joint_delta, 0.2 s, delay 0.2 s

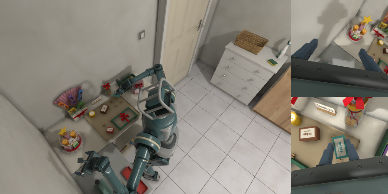R joints 89 66 -102 113 -124 50 50, 532 -271 130, 60 13 -79, 20 -98 -1, 33. L joints -14 80 72 116 -92 101 18, 354 481 435, 74 3 -67, 5 -100 0, 110. Torso joints 384. Base. Camera -77 654 1494, 19 -57 -80, -94 -34 2

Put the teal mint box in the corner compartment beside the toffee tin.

R519554521414553545486498 L500501500499500500500500 B500500500
